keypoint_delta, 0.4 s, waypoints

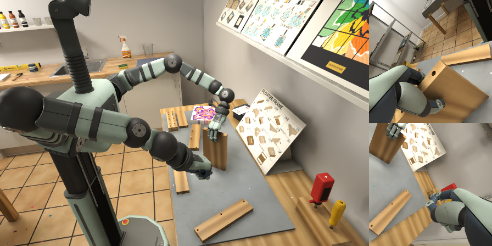R 9 501 486, 0 100 0, 88 0 47, 0, tips 28 65 80, 24 89 104, 5 34 54, -8 32 50. L 96 631 878, -1 100 0, 57 0 82, 19, tips 13 -23 105, 17 -54 105, 4 -56 106, -10 -54 102. Base. Camera 816, -3 53 85, 100 7 0

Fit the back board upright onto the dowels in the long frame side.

R500500500t500500500i501503498m500500500r500499500 L500500500489500485510500515t500495499i500504500m500507500r500504499 B500500500
